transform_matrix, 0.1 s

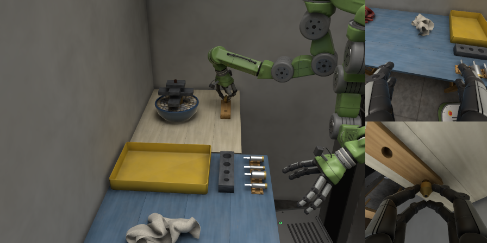R 383 -424 56, -26 -17 -95, 56 -83 0, 19, tips 18 -17 147, 18 18 146, -18 7 143, -18 -6 143. L 329 397 141, 76 -4 -65, -4 -100 1, 126, tips 18 74 147, 18 -74 147, -18 -74 147, -18 74 147. Base. Camera 696 1179 856, -4 -86 -50, -100 7 -4
right matrix: 0.791 0.555 -0.256 0.383 0.529 -0.832 -0.167 -0.424 -0.306 -0.004 -0.952 0.056; gripper: 0.019; thumb: 0.018 -0.017 0.147; index: 0.018 0.018 0.146; middle: -0.018 0.007 0.143; ring: -0.018 -0.006 0.143
left matrix: 0.646 -0.038 0.762 0.329 -0.018 -0.999 -0.035 0.397 0.763 0.009 -0.646 0.141; gripper: 0.126; thumb: 0.018 0.074 0.147; index: 0.018 -0.074 0.147; middle: -0.018 -0.074 0.147; ring: -0.018 0.074 0.147
base: 0.000 0.000 0.000

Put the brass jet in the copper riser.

right matrix: 0.790 0.558 -0.252 0.386 0.532 -0.830 -0.169 -0.423 -0.304 -0.001 -0.953 0.078; gripper: 0.004; thumb: 0.018 -0.008 0.143; index: 0.018 0.004 0.141; middle: -0.018 0.005 0.142; ring: -0.018 -0.003 0.141
left matrix: 0.645 -0.038 0.763 0.329 -0.017 -0.999 -0.035 0.397 0.764 0.010 -0.645 0.141
